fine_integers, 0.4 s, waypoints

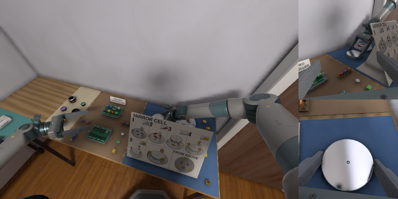R 645 -38 782, 30 52 -80, 87 -49 0, 113. L 503 379 971, 43 -89 -16, -86 -46 22, 128. Base. Camera 134 6 1569, 67 3 -74, 5 -100 0
64543,-3818,78162,-23420,-13653,-7827,11319,50274,37865,97098,17355,-8303,12787,12800,0,0,0

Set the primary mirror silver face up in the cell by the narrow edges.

66643,-5281,81978,-23552,-13556,-7787,10314,50297,37861,97097,17367,-8310,12780,12800,3,1,4
